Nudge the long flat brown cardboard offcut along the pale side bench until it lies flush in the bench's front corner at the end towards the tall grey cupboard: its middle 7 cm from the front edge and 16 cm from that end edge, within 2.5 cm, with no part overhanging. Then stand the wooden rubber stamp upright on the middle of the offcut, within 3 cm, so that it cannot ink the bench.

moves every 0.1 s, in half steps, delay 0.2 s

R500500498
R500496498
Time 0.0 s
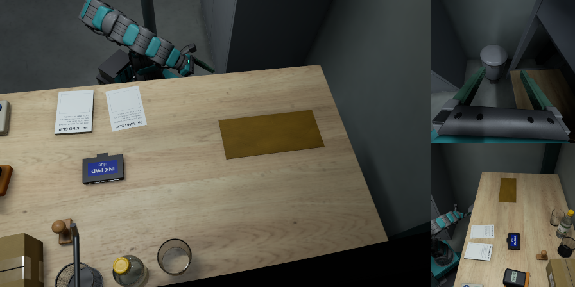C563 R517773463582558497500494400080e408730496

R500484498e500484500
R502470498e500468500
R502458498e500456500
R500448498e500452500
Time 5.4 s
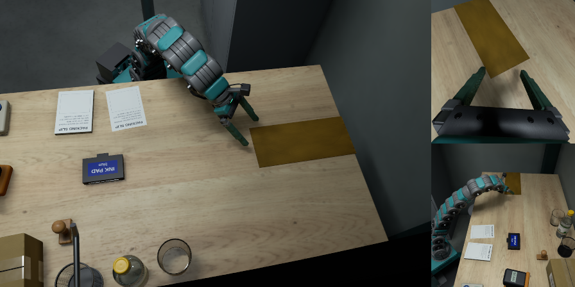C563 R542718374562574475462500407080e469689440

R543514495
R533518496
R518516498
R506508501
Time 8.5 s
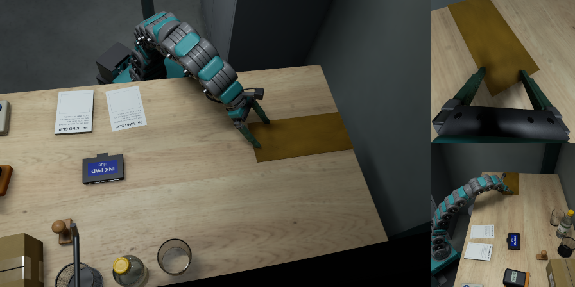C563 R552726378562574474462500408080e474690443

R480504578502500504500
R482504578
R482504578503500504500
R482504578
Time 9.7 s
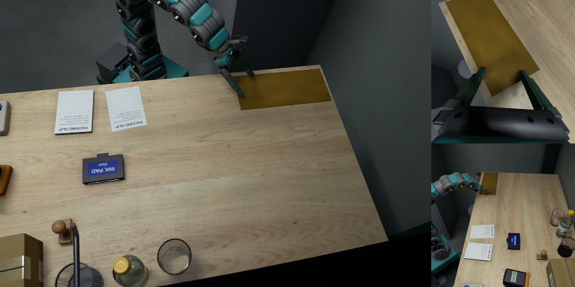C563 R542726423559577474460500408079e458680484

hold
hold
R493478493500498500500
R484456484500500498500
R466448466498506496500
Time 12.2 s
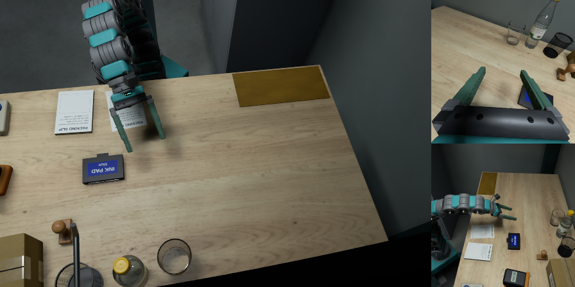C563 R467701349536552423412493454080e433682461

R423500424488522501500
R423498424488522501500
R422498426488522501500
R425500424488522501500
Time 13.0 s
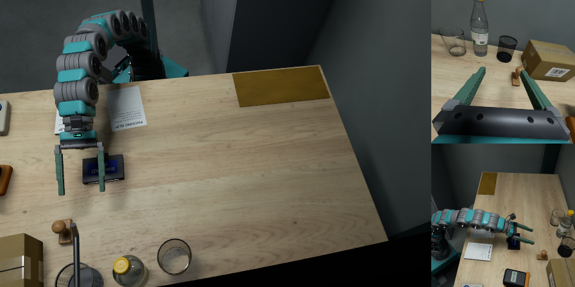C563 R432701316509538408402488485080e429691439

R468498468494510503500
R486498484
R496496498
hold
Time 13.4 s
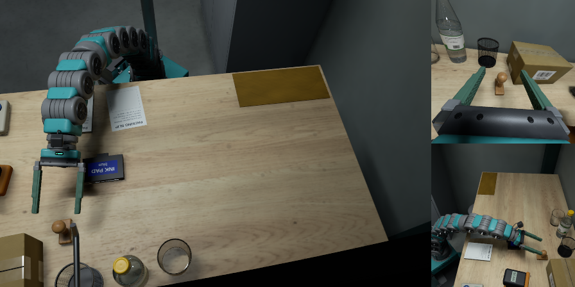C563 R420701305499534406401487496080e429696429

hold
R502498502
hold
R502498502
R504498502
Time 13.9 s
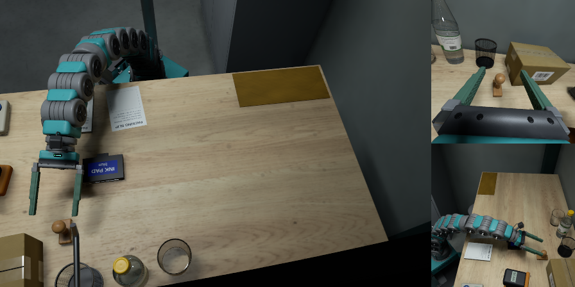C563 R420701304498533406401486497080e429696428

hold
hold
hold
R501510492498500500475
R500522482
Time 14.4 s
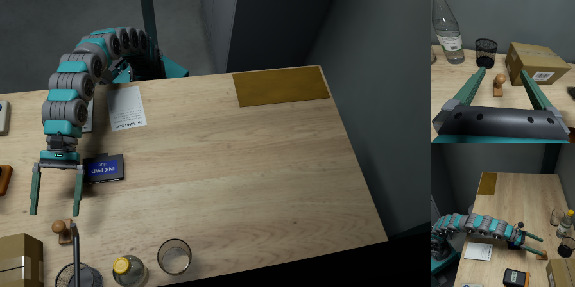C563 R420701304498533406401486497080e429696428

R501536472
R502542468
R500542468
R499536472500500500500
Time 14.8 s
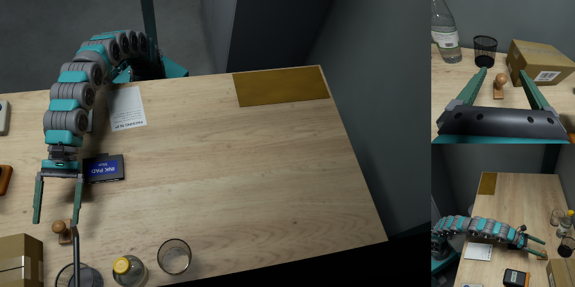C563 R420707299498533405401487497069e429699425

R500526480
R499518488
R498508496
hold
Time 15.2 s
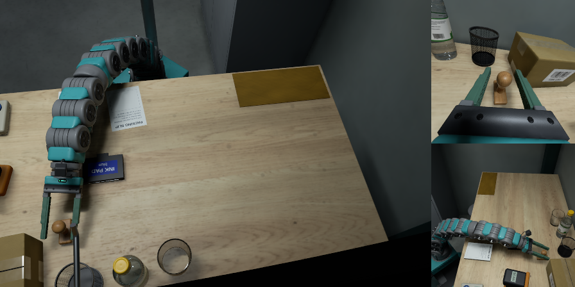C563 R420715293498533406401487497055e429704419

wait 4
R498498502
hold
hold
hold
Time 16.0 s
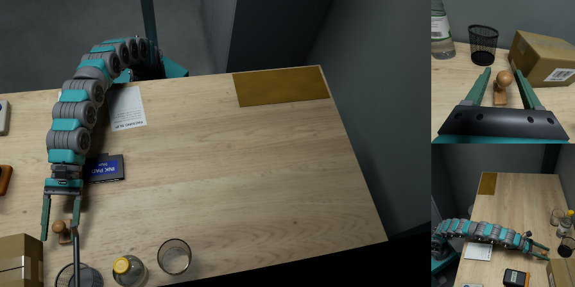C563 R420716292498533406401487497055e429704418

R500498502500500500460
R500498502500500500460
R500498504500500500460
hold
R500496502
R500496502500500500460
R502498502500500500460
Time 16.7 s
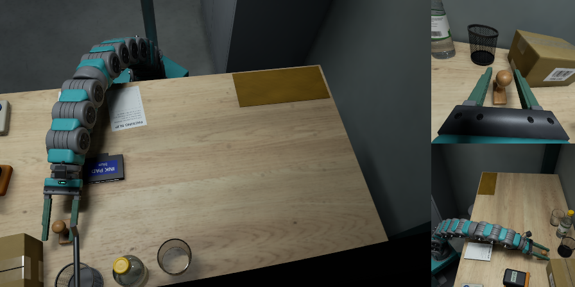C563 R420716293498533406401487497044e429704419

hold
R500498502
hold
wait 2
R505480523
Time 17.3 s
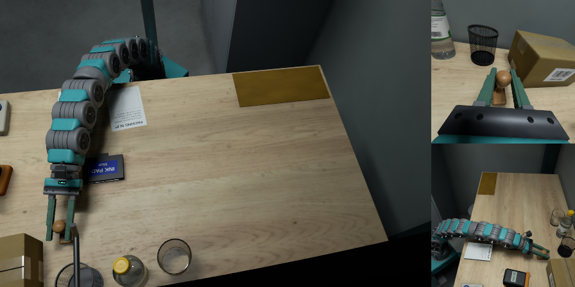C563 R420716292498533406401487497029e429704418

R513460546
R526446568
R541446576
R554462573500492500500
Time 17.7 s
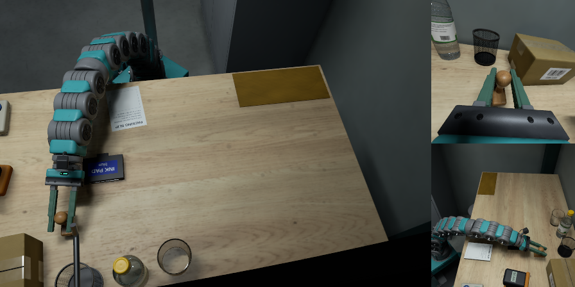C563 R422710299498533405401487497029e429701423

R562474566500482500500
R577486564502478498500
R587492565502476498500
R591496565500476500500
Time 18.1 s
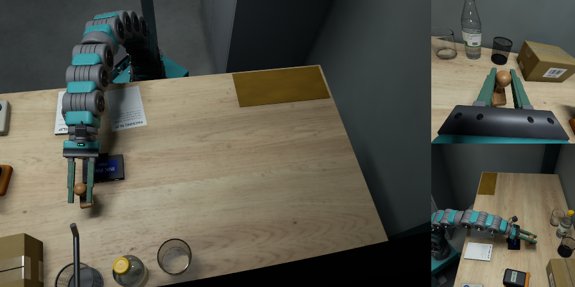C563 R435704314506532406401487489029e432692439

R593498566500478500500
R592498568500480500500
R592498568502480500500
R593500566502478500500
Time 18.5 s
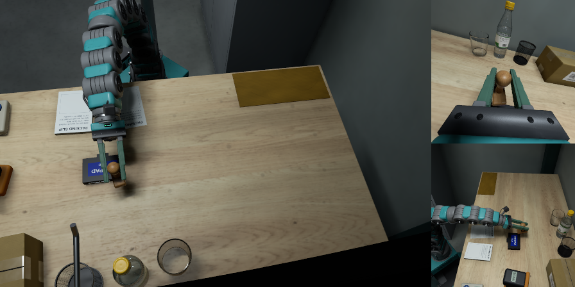C563 R454703329521532408404487474029e433688452

R593500566500478500500
R592498568500478498500
R592498568500478498500
R593496566500478500500
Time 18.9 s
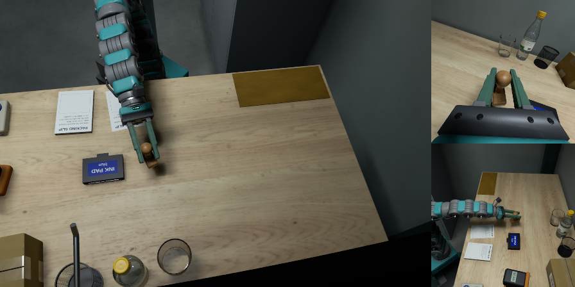C563 R474703344534532412409486460029e435686463

R593496566502478500500
R593498566502478500500
R592498568500478498500
R592498568500478498500
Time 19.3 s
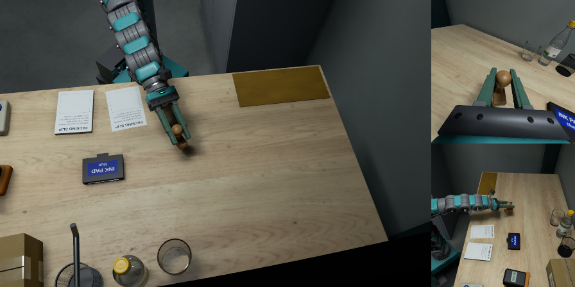C563 R494703359547533418416487447029e438685471

R592498568500478500500
R593498566500478500500
R593498566500478500500
R591498567500478498500
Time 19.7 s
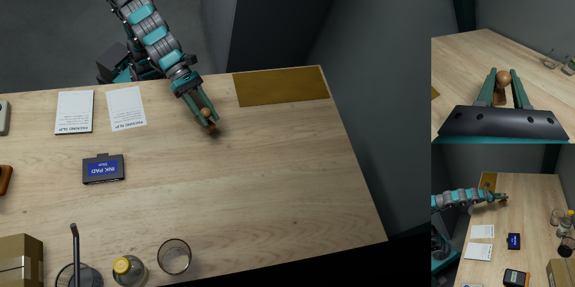C563 R514704374559533426425487435029e441684477

R591496567500478498500e516500504
R591496567500478500500e518500500
R592498568500480500500e524500501
R592498568498480498500e528500499
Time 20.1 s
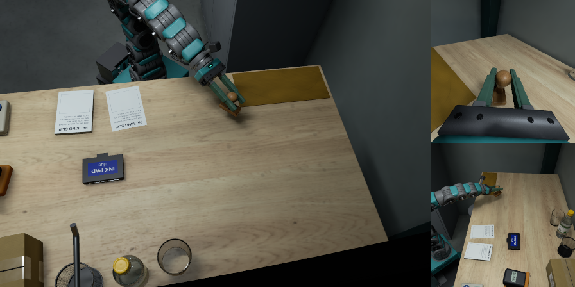C563 R534704389569533436436487424029e446684480

R591496567500478498500
R590498569500478498500
R591498567500478498500
R583502564500474500500
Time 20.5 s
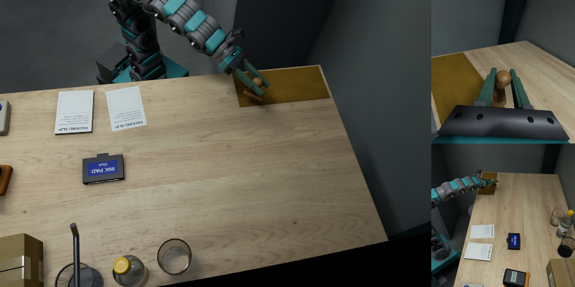C563 R554704404578533447448487416029e452683481

R574506557500472500500
R564518550500482498500
R553530541500492498500
R533536526
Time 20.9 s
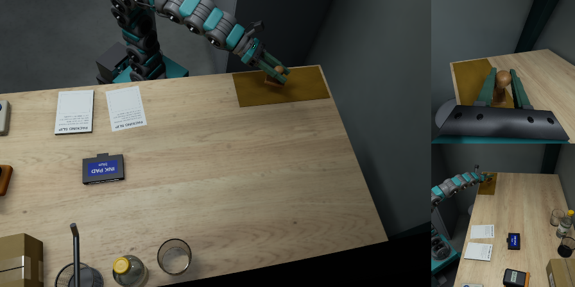C563 R571705417586533461463487408029e459684478

R515530512
R504518502
hold
hold
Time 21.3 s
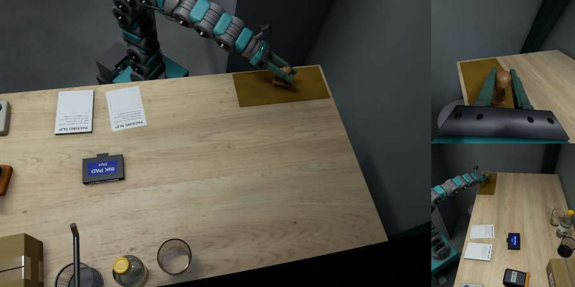C563 R578712422587533462465487407029e464686479

hold
hold
hold
R496500498
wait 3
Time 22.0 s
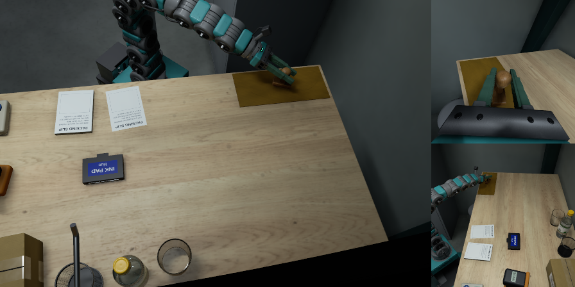C563 R578713422587533462465487407029e464686479

R498500500
R496506500
R498508500
R498508500
R498508498
R498498500
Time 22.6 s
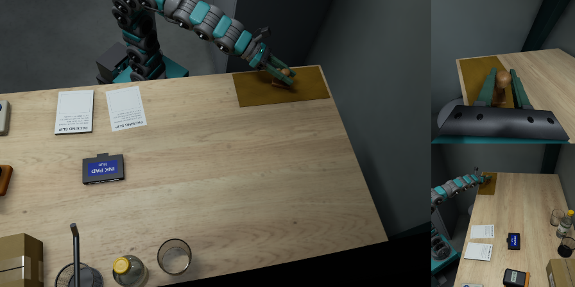C563 R578714422587533462465487407029e464687478

hold
R498498498
hold
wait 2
R498498500500500500540
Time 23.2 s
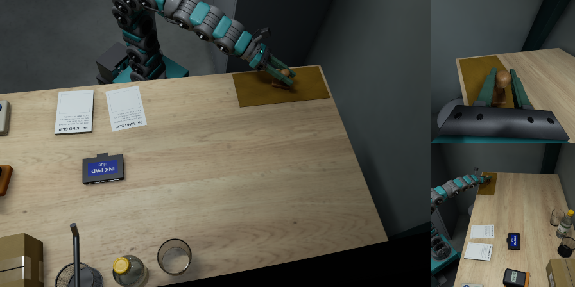C563 R578715422587533462465487407029e464687478

R498498500500500500540
R496496500500500498540
R496496500500500498540
R498496500500500500540
R498496500500500500537
R496496502
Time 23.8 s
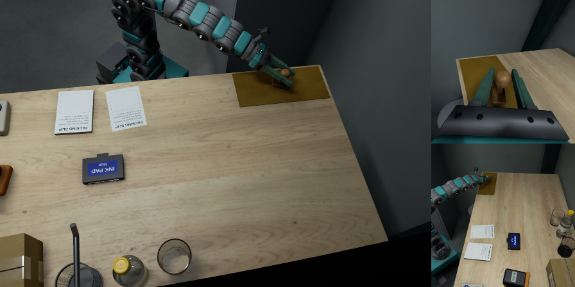C563 R577715422587532462465487407043e463687478

R487492505
R477486507
R462474514498500498500
R449464520
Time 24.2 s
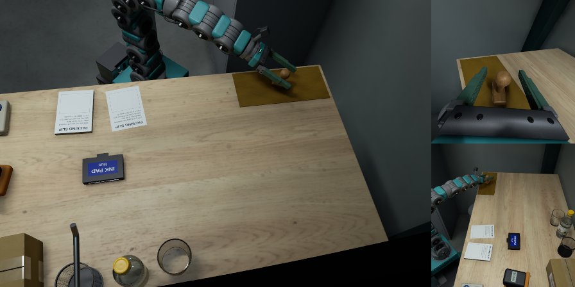C563 R576714422587533462465487407076e463687479

R443458523500500498500
R445458523500500498500
R453464518498500498500
R467476510
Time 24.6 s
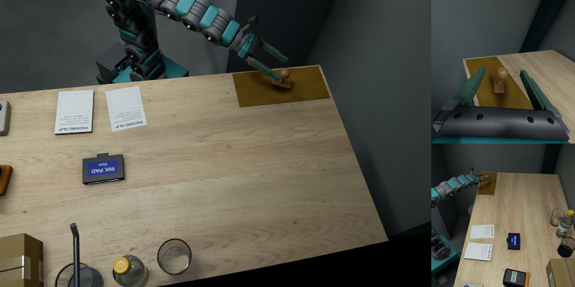C563 R566707427587531462464487407080e453685484

R483490504
R496496502
hold
hold
